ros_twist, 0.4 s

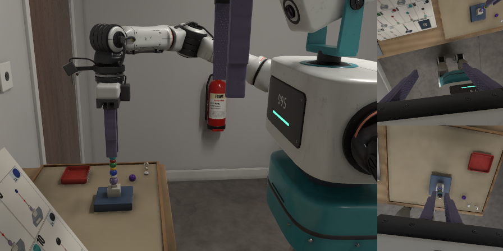R 498 -151 152, 1 0 -100, 7 -100 0, 23. L 278 126 370, 0 0 -100, 0 -100 0, 128. Base. Camera 361 628 453, -5 -95 -29, -100 5 2

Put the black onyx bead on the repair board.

right_twist: {linear: {x: 0.000, y: 0.000, z: 0.004}, angular: {x: 0.00, y: 0.00, z: 0.00}}
right_gripper: {position: 0.010}
left_twist: {linear: {x: 0.000, y: 0.000, z: 0.000}, angular: {x: 0.00, y: 0.00, z: 0.00}}
left_gripper: {position: 0.128}
cmd_vel: {linear: {x: 0.000, y: 0.000}, angular: {z: 0.000}}
